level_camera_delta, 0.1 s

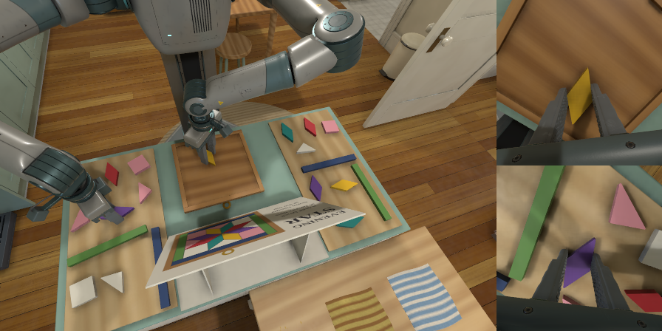R -353 679 223, 0 100 0, -69 0 72, 36. L -99 676 431, 0 100 0, -45 0 -89, 36. Base. Camera 701, 5 86 51, 100 -5 0

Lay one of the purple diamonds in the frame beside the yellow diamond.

R500500501500500500490 L500501500500500500514 B500500500
